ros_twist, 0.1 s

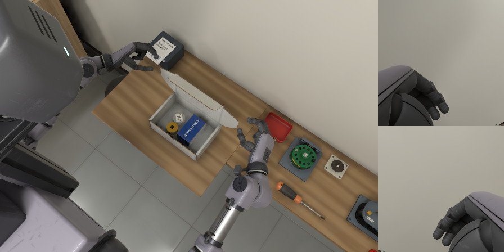R 560 -191 225, 41 80 -45, 88 -21 42, 30, tips 15 24 124, 22 69 126, 5 69 125, -11 40 66, -27 38 59. L 559 206 224, 41 -80 -45, -88 -21 -42, 30, tips 15 -24 124, 22 -69 126, 5 -69 126, -11 -40 66, -27 -38 59. Base. Camera 163 -250 1132, 29 21 -93, 61 -79 1

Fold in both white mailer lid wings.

right_twist: {linear: {x: 0.020, y: -0.018, z: -0.083}, angular: {x: 0.24, y: 0.62, z: -0.06}}
right_gripper: {position: 0.030}
right_thumb: {thumb_x: 0.000, thumb_y: 0.000, thumb_z: 0.000}
right_index: {index_x: 0.000, index_y: 0.000, index_z: 0.000}
right_middle: {middle_x: 0.000, middle_y: 0.000, middle_z: 0.000}
right_ring: {ring_x: 0.000, ring_y: 0.000, ring_z: 0.000}
right_little: {little_x: 0.000, little_y: 0.000, little_z: 0.000}
left_twist: {linear: {x: 0.024, y: 0.016, z: -0.082}, angular: {x: -0.22, y: 0.68, z: 0.05}}
left_gripper: {position: 0.030}
left_thumb: {thumb_x: 0.000, thumb_y: 0.000, thumb_z: 0.000}
left_index: {index_x: 0.000, index_y: 0.000, index_z: 0.000}
left_middle: {middle_x: 0.000, middle_y: 0.000, middle_z: 0.000}
left_ring: {ring_x: 0.000, ring_y: 0.000, ring_z: 0.000}
left_little: {little_x: 0.000, little_y: 0.000, little_z: 0.000}
cmd_vel: {linear: {x: 0.000, y: 0.000}, angular: {z: 0.00}}
